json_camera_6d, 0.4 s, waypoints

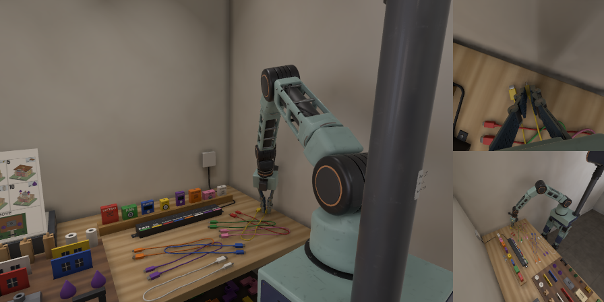R 177 252 1142, 10 89 44, 93 9 -37, 10. Camera 518, 0 -98 -22
{"arm": {"position": [0.177, 0.252, 1.142], "rotation": [0.368, -0.447, 0.815, 0.925, 0.086, -0.370], "gripper": 0.010}}

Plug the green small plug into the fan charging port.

{"arm": {"position": [0.156, 0.213, 1.132], "rotation": [0.127, -0.462, 0.878, 0.991, 0.032, -0.127], "gripper": 0.000}}
